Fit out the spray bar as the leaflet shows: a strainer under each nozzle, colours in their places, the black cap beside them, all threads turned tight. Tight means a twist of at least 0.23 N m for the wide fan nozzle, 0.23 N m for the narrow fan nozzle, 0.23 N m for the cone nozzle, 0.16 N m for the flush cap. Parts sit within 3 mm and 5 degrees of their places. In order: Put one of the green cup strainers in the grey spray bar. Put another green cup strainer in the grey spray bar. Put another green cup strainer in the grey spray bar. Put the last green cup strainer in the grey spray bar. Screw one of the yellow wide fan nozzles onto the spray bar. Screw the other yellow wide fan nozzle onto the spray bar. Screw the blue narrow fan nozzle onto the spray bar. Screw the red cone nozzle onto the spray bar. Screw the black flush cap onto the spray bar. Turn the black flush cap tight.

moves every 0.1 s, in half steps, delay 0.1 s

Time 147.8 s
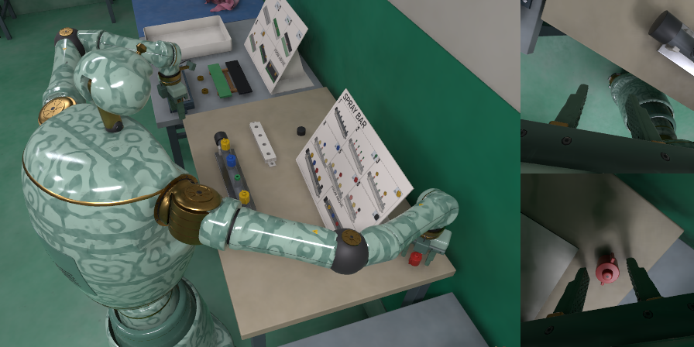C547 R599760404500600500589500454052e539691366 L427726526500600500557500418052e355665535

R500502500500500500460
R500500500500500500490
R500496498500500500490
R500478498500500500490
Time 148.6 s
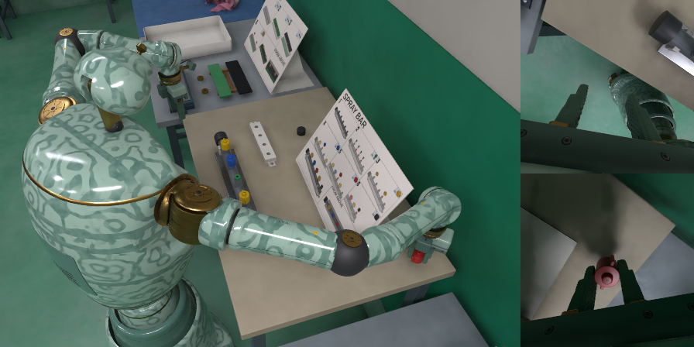C547 R599753398500600500589500454029e538687358 L427726526500600500557500418052e355665535

R429460438
R405456456
R396456470
R393456477
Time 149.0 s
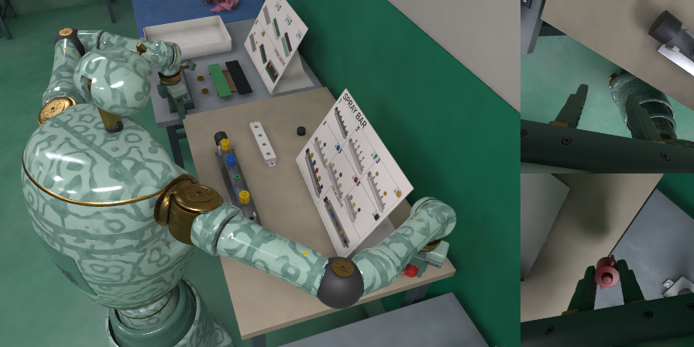C547 R584744386501600500589499454029e528679336 L427726526500600500557500418052e355665535

R395458486
R393460504e454480450
R396464526500496502500e470490472
R404472553500480502500e493498493
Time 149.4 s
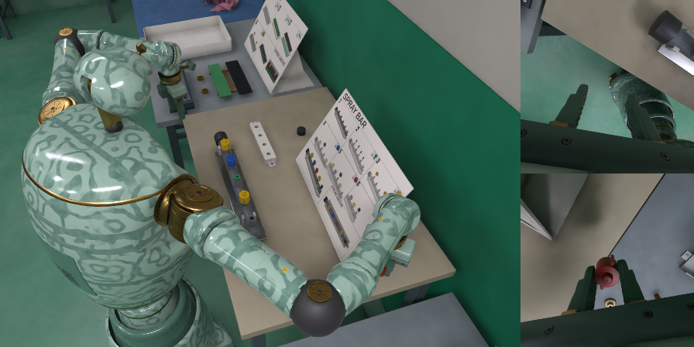C547 R562736384501600500589499454029e518674325 L427726526500600500557500418052e355666535

R416480574500460502500e517506515
R429488591500438502500
R440492600500422502500
R446496604502414502500
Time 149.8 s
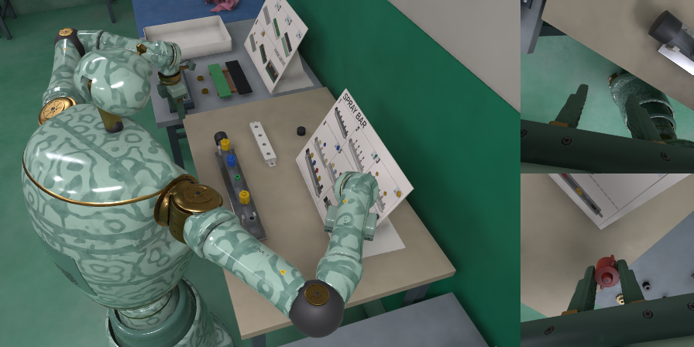C547 R545732400501600499599499487029e525676333 L427726526500600500557500418052e355665535

R444496604502414502500
R440498600500414500500
R434498595500414500500e548522598
R427498590502414500500e540514599
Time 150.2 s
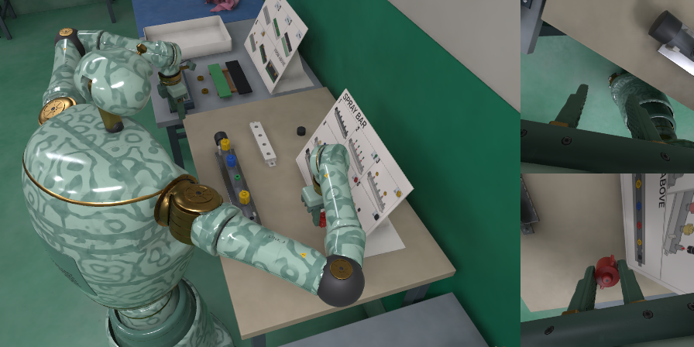C547 R532731421500600499587500549029e536682352 L427726526500600500557500418052e355666535

R423498586502414500500
R417500580502414500500
R410502573500414502500
R406502567500416502500
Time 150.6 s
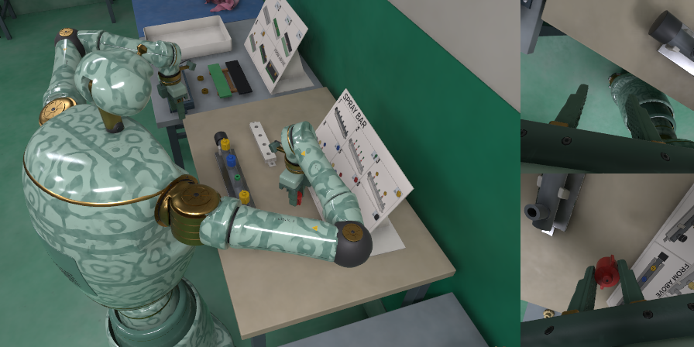C547 R515731439500600500540500592029e541684375 L427726526500600500557500418052e355666535

R405502565502414500500
R403502562502414500500
R403502562500414502500
R405502563500414502500
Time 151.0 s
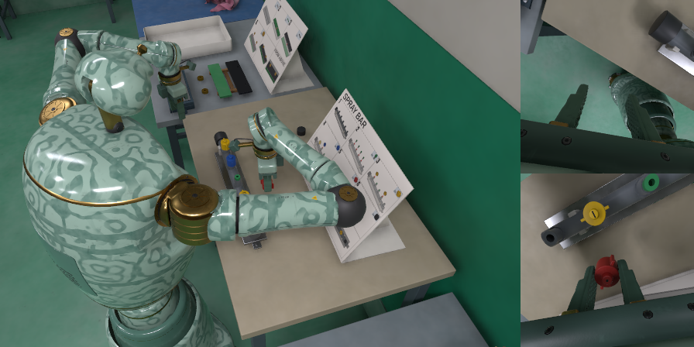C547 R495732452501600499478501597029e540684400 L427726526500600500557500418052e355666535

R409502561502418502500
R424502548502430502500
R445502534502448502500
R472500518502472502500
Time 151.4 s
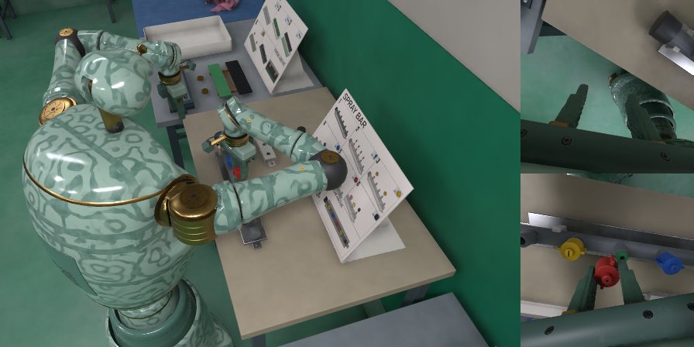C547 R477733463501600499429501571029e532682419 L427726526500600500557500418052e355666535

hold
hold
hold
hold
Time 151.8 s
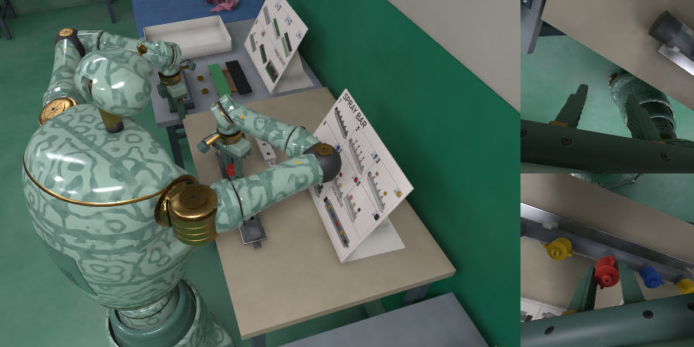C547 R475733465500600500424500565029e532682420 L427726526500600500557500418052e355666535

hold
hold
R504508502
R509516507
R509524509
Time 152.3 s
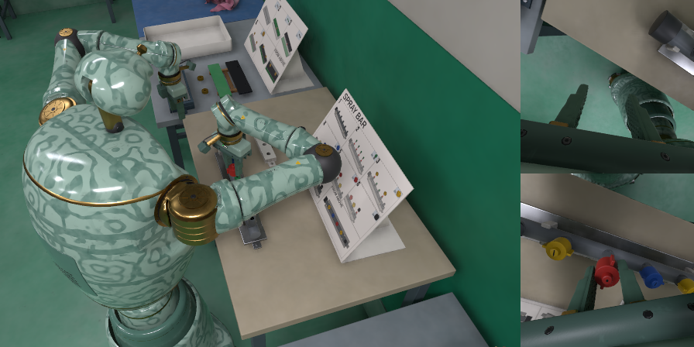C547 R476735465500600500424500565029e532682420 L427726526500600500557500418052e355666535

R507528507
R504526504
R502522500
R500516500
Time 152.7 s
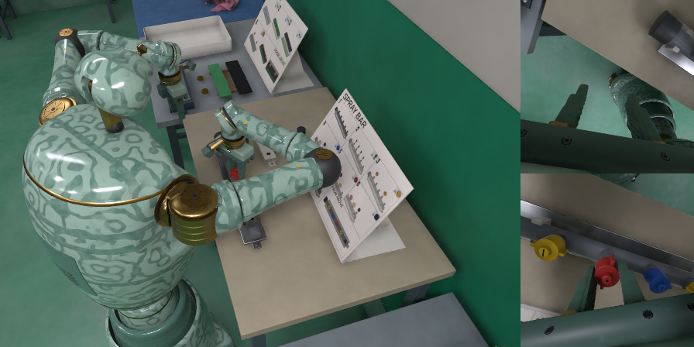C547 R477740466500600500424500565029e532686419 L427726526500600500557500418052e355666535

R500512500
R500508500
R500506498
hold
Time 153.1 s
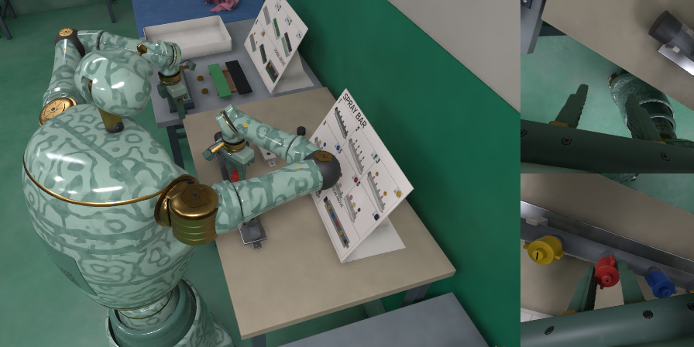C547 R477742467500600500424500565029e532687419 L427726526500600500557500418052e355666535

hold
hold
R498504500
R498510500
R500510500
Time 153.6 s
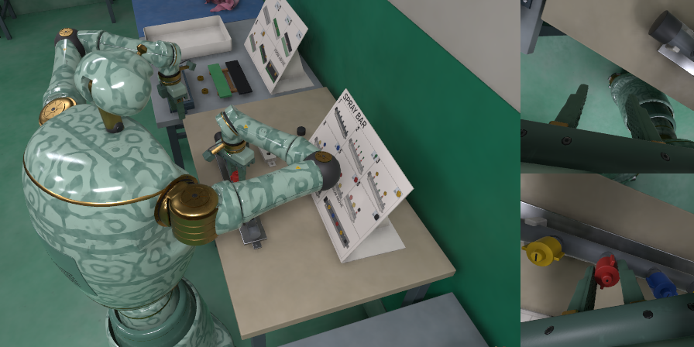C547 R477744467500600500424500565029e532688419 L427726526500600500557500418052e355666535

R498506498500504500500
R498506498500524500500
R498506498500548500500
R498506498500576500500
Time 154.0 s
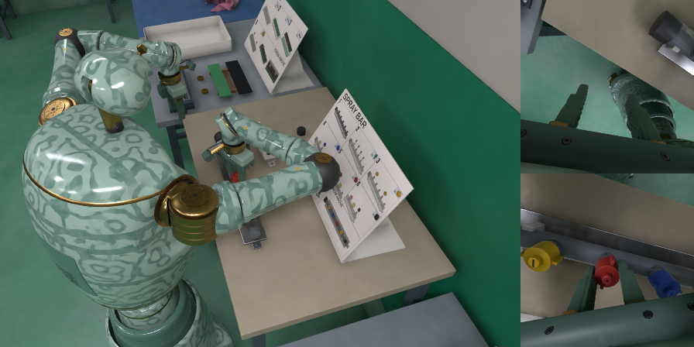C547 R477744467500600500437500577029e532689419 L427726526500600500557500418052e355666535

R498506498500598500500
R498506498500608500500
R498506498500608500500
R498506498500608502500
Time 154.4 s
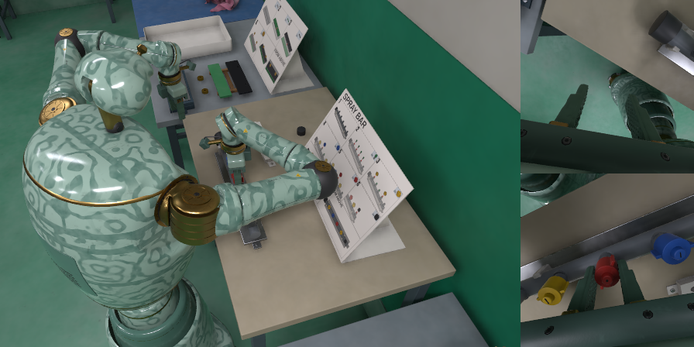C547 R477744467500600500506500600029e531696418 L427726526500600500557500418052e355666535

R498506500500606502500e492526495
R498506500500584500500
R498504500500558500500
R498504500500534502500
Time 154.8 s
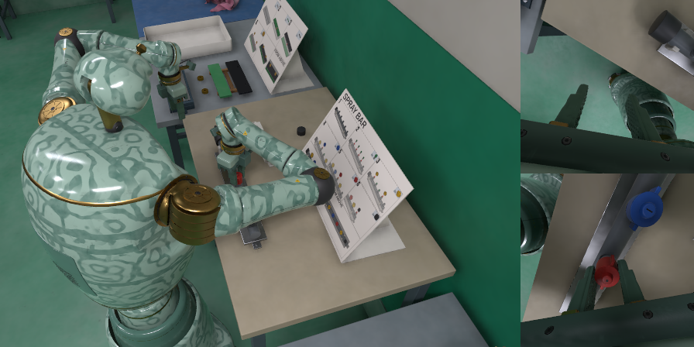C547 R477744467500600500561500579029e529700418 L427726526500600500557500418052e355665535

R498504500500522500500
hold
hold
hold
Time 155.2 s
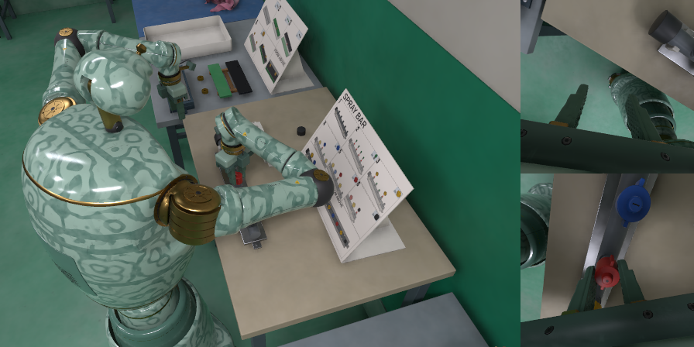C547 R477744467501600500568500574029e529701418 L427726526500600500557500418052e355665535

R500500500500500500500
hold
hold
hold
R500500500500500500523
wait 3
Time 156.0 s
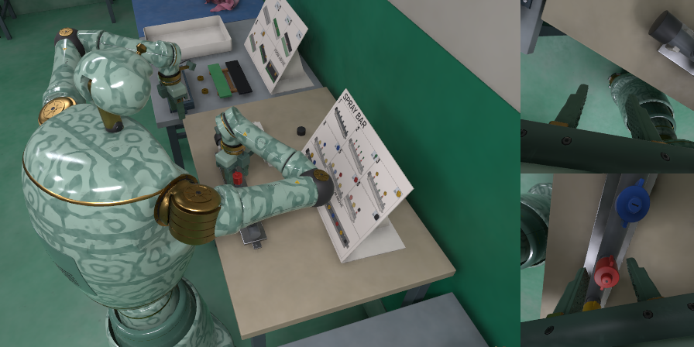C547 R477744467500600500568500574052e529701418 L427726526500600500557500418052e355665535

R498490498500502500500
R498472498500504502500
R509450493500500502500
R530428480500492500500
R553424464500486500500
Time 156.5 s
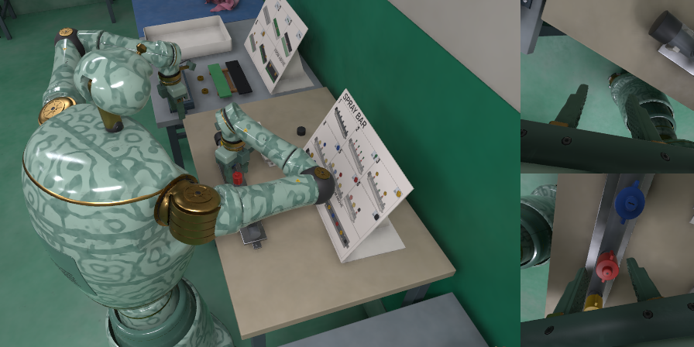C547 R478737466500600500568500574052e532694416 L427726526500600500557500418052e355665535

R574440450500478500500
R589460439500474500500
R596476433500472500500
R598486432500472500500
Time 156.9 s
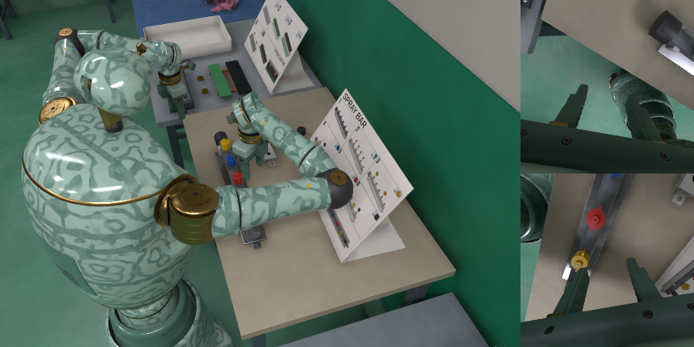C547 R495726455500600501555500584052e540686396 L427726526500600500557500418052e355665535

R598492434498472498500
R598496434498472498500
R598498434498472500500
R589500437500474500500
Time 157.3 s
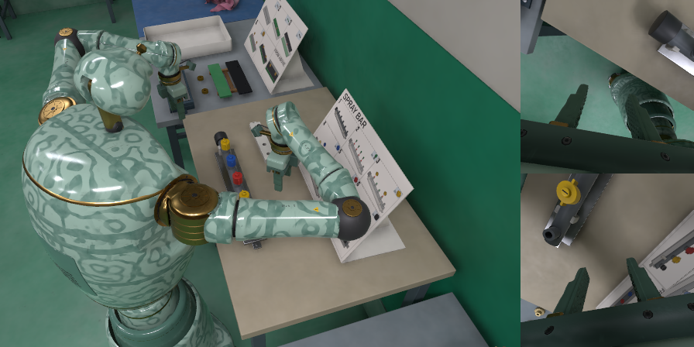C547 R516724441500600500536500593052e541681372 L427726526500600500557500418052e355665535

R570500451500480498500
R547500468500486498500
R521500486
hold
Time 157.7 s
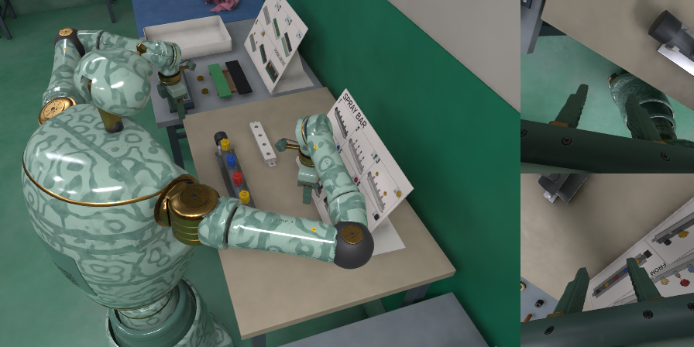C547 R529724433499600501523500597052e539680361 L427726526500600500557500418052e355665535

hold
R500498500
B500501496
B500504486
B500507475
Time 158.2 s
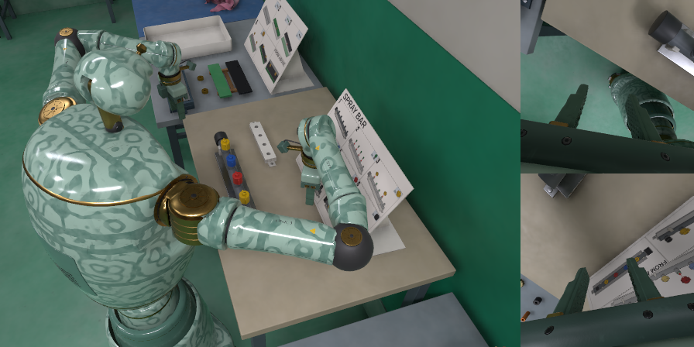C547 R529724432500600500524500597052e538680359 L428726526500600500556500417052e357665536

B500509464
B500512453
B501515443
B501517436
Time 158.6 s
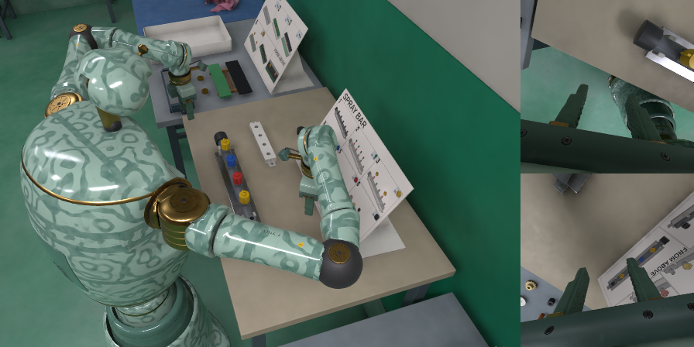C547 R528724420500600500536500593052e527680345 L439726525500600500546500411052e371665545

B501519429
B501520425
B501521421
B501521420
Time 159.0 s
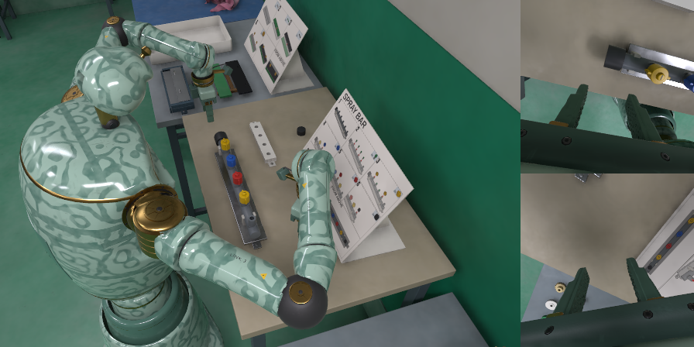C547 R523724399500600500555500584052e505680326 L458726521500600500526500403052e396665554

B501521420
B501520422
B501519427
B501518432
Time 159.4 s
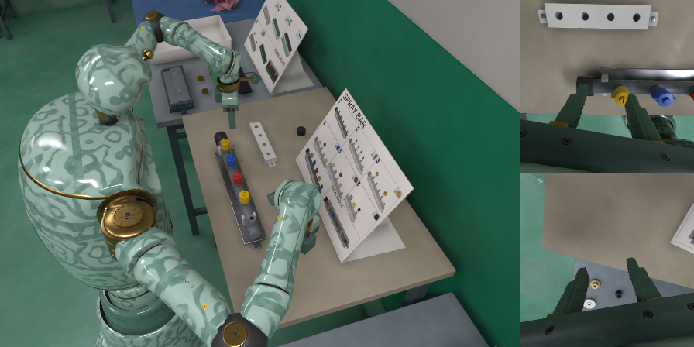C547 R512724378500600500573500569052e479680311 L477726512500600500503500400052e425665558

B501516439
B501514448
B500511458
B500508469
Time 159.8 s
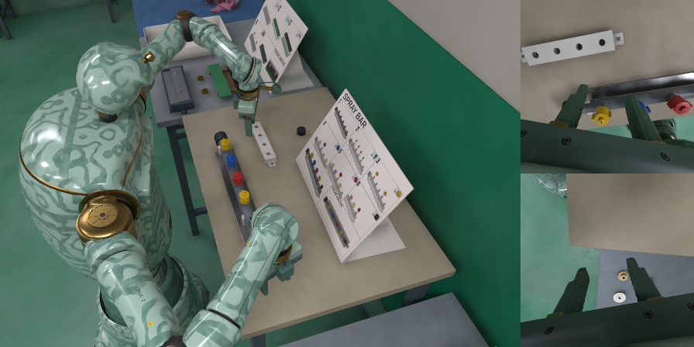C547 R502724364500600500583500555052e459680305 L490726502500600500486500401052e445665557

B500505480
hold
hold
hold
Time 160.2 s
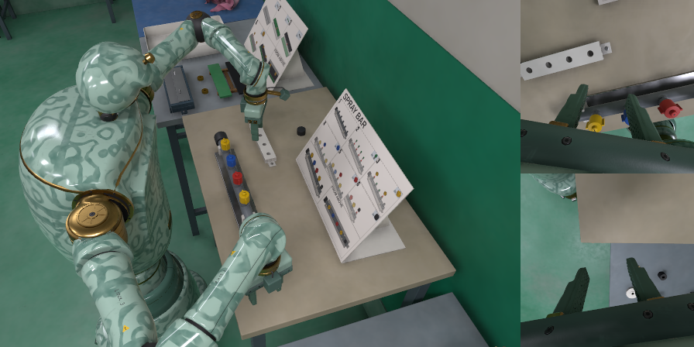C547 R498724361500600500586500551052e454680304 L493726499500600500481500402052e449665556

L513500515
L532500533
L552500554
L567500571
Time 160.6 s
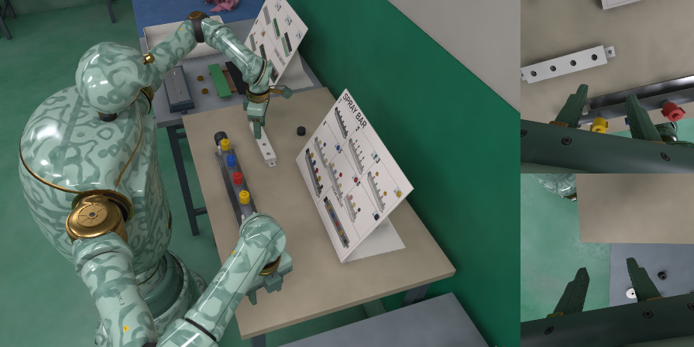C547 R498724361500600500586500551052e454680304 L497726504500600500481500402052e448667557

L574502580
L576508580
L578516580
L574526580
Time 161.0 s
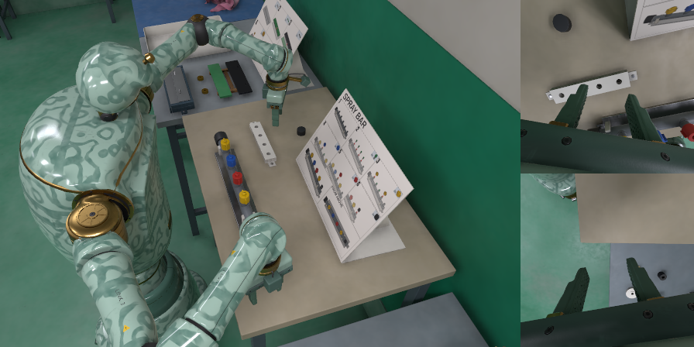C547 R498724361500600500586500551052e454680304 L513727520500600499481499402052e451670556

L570542576
L563558567502500498500
L550578552
L537586537
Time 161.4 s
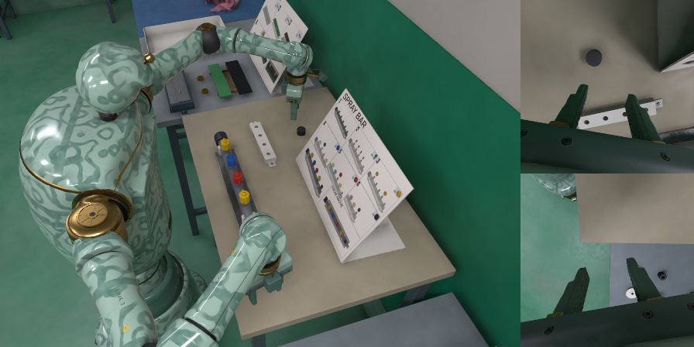C547 R498724361500600500586500551052e454680304 L527737536499600499481499402052e458677551

L520578522
L507556509
L502530502
hold
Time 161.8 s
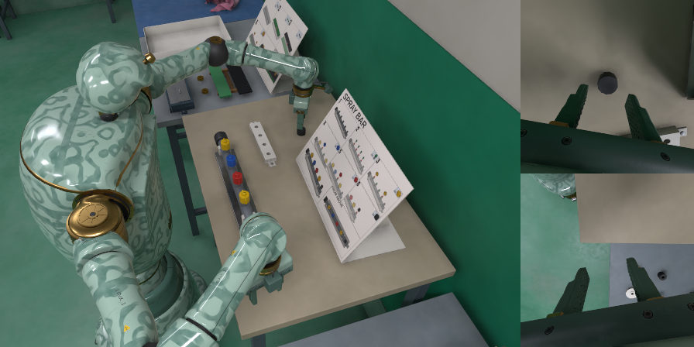C547 R498724361500600500586500551052e454680304 L531752540500600500481500402052e460684548

hold
hold
hold
L500518498
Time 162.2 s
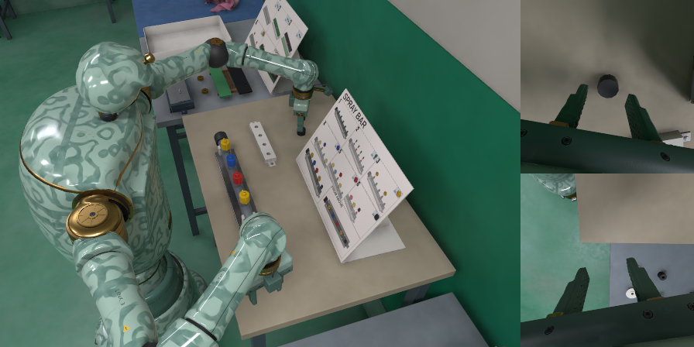C547 R498724361500600500586500551052e454680304 L531752540500600500481500402052e460684549

L502538498
L502540498
L500530500
L498516500
